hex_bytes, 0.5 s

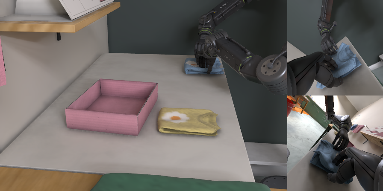R 273 402 1459, -8 96 -27, -27 -28 -92, 30, tips 13 18 104, 18 61 105, 3 61 105, -10 61 102, -23 63 92. L 261 403 1326, -3 96 27, 10 27 -96, 31, tips 13 -18 105, 18 -61 106, 3 -61 106, -11 -62 102, -23 -64 92. Base. Camera 429, 0 37 93, 100 1 0

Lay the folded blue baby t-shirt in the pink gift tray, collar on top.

80A7FD85A800800800A028008008008008008008008008008008008008008008007FE80C8538008008009F5800800800800800800800800800800800800800800800800800800
